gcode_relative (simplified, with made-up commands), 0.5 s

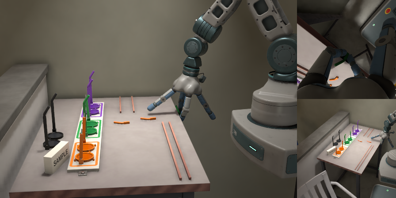R 228 -353 -8, 18 -3 -98, 15 99 0, 5, tips 0 -12 157, 120 0 142, 0 12 158, -120 0 142. Base. Camera 657 936 494, -22 -93 -31, -97 23 0

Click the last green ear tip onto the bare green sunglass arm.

G91 G1 X-0.1 Y-0.1 Z23.1 A0.7 B2.9 C0.0 S1.5
